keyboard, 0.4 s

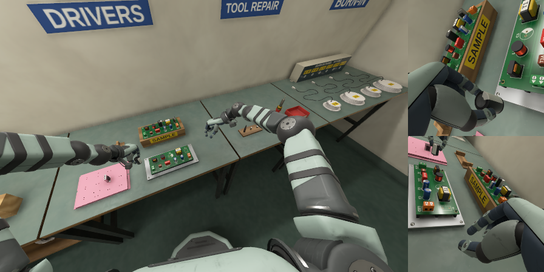R 27 543 475, -25 90 -36, -93 -12 35, 4, tips 13 27 104, 13 51 106, 6 37 62, -9 34 55. L -316 555 340, 0 100 0, -18 0 -98, 11, tips 13 -21 104, 13 -53 106, 5 -38 53, -8 -36 46. Base. Camera 651, 0 76 66, 100 0 0

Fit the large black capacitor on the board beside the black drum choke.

R> d1 L> d99 f1 w44 q24 x11
